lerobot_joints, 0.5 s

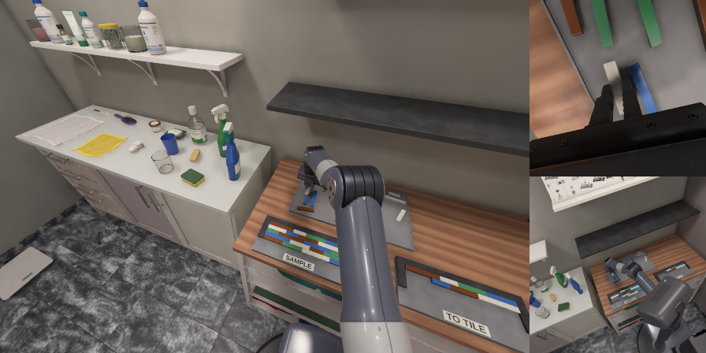R joints -24 67 43 -6 59 -149, 683 253 866, 21 -1 -98, -8 -100 -1, 15. Torso joints 504. Base. Camera 18 188 1535, 67 29 -69, 40 -92 0
{"j1.pos": -23.7, "j2.pos": 66.9, "j3.pos": 43.3, "j4.pos": -6.1, "j5.pos": 58.9, "j6.pos": -149.2, "grip.pos": 13, "t1.pos": 504.5, "forward.pos": 0.0, "left.pos": 0.0, "turn_left.pos": 0.0}

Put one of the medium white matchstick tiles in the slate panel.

{"j1.pos": -17.7, "j2.pos": 53.8, "j3.pos": 67.5, "j4.pos": -9.9, "j5.pos": 49.9, "j6.pos": -131.9, "grip.pos": 0, "t1.pos": 504.5, "forward.pos": 0.0, "left.pos": -0.1, "turn_left.pos": 0.0}
